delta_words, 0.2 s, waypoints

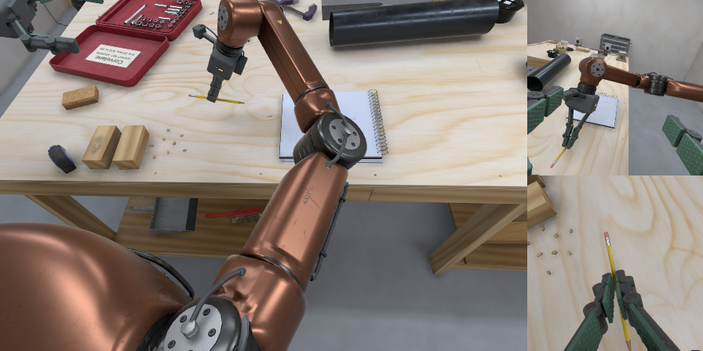R -200 591 681, -43 89 16, 25 -5 97, 5. L -360 294 572, 97 23 -2, -4 7 -100, 138. Camera 689, -8 83 55, 100 10 0

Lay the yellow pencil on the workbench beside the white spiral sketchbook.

R right 75 up 11 near 14 cw 11 close 5 L up 1 tipleft 1
